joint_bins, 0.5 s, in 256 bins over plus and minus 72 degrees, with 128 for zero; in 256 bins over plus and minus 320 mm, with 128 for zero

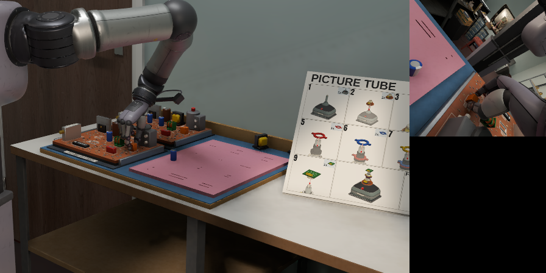R joints 104 45 44 92 134 78 45, 382 -188 46, -2 2 -100, -94 34 2, 2, tips 13 29 103, 13 50 105, 6 38 53, -9 36 47. Torso joints 743. Base. Camera -1087 -855 550, 91 29 -28, 31 -95 3

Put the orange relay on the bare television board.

130 129 128 129 128 129 129 0 127 122 133 127 134 134 128 128 128 128 128 128 128 128 128 128
